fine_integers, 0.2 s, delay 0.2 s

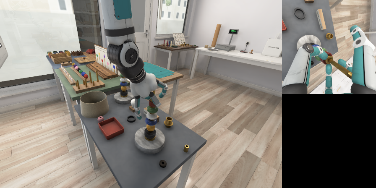R 570 63 245, 58 7 -81, 37 -91 18, 34, tips 0 -19 131, 89 -29 145, 21 28 140, -13 17 131, -88 -29 145. Base. Camera 241 -292 528, 53 71 -48, 81 -58 4
56966,6322,24545,28634,6375,9436,3385,0,-1909,13064,8913,-2907,14499,2061,2795,14034,-1293,1650,13051,-8820,-2865,14534,0,0,0

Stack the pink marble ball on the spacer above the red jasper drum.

52181,5681,28871,28632,6369,9461,4142,0,-2660,13182,10364,-3353,13645,1985,2777,13533,-1541,2063,13176,-10563,-3409,13582,-3,1,-1
